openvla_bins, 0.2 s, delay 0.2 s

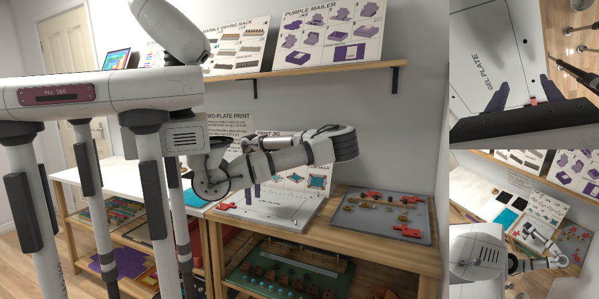R 114 194 1109, 7 97 24, -55 24 -80, 64. Base. Camera 1326, -7 -97 -23

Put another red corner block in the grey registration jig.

162 129 112 128 128 128 149 128 128 128
